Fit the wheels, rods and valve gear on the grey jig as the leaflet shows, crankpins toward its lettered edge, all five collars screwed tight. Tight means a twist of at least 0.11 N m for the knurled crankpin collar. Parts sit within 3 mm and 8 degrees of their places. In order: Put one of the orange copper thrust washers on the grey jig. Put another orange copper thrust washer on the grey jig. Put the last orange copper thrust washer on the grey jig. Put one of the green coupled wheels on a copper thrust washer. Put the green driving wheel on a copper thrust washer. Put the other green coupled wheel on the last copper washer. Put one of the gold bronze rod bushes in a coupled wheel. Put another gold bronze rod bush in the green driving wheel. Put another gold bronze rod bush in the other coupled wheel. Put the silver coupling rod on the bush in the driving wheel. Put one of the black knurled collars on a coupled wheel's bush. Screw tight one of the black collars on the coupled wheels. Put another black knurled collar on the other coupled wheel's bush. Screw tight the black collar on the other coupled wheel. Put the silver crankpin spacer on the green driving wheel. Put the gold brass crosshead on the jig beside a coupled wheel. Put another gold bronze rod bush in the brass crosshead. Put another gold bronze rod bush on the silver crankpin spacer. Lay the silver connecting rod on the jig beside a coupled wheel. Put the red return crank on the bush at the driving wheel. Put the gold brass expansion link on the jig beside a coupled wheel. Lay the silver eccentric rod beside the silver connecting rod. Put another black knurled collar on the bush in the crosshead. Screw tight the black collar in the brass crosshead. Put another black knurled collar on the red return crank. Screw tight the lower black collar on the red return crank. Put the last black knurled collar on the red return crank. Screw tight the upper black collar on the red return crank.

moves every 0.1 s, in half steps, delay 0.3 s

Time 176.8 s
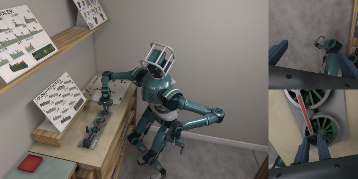C532 R445762575499600499402500521017e441715650 L574769479500600500416500554110e646706500

R500500500500500500494
hold
R500500500500508500500
R500500500500546500500
R500500500500586500500
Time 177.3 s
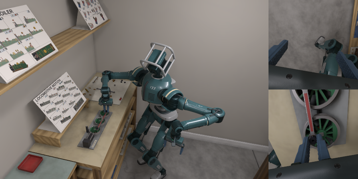C532 R445762575499600499401500516017e441715650 L574769479500600500416500554110e646706500

R500500500502608501500
R500500500502612501500
R500500500500612500500
R500500500500612500500
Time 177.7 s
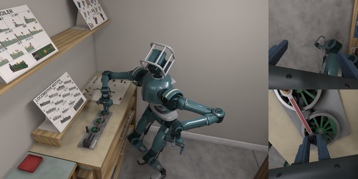C532 R445762575499600499416500554017e441715650 L574769479500600500416500554110e646706500

R500500500500612500500
R500500500500610500500
R500500500500612500500
R499500502500614500500
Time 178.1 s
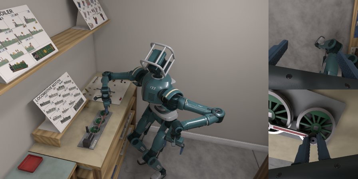C532 R445762575500600499491501600017e441717650 L574769479500600500416500554110e646706500

R499500502500612500500
R499500502502614501500e500502500
R500500500502612501500
R500500500500612500500
